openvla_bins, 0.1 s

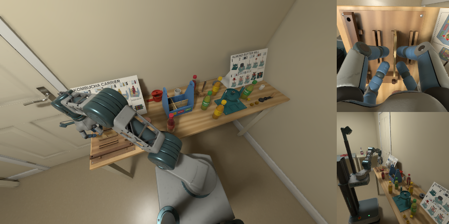R -438 121 690, 1 61 79, 41 -73 55, 28, tips 0 -23 158, 23 0 158, 0 24 157, -23 0 157. Base. Camera 733, 0 -60 -80

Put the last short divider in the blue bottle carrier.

128 128 128 128 129 128 44 128 128 128 128 128 128 128 128 128 128 128 128 128 128 128
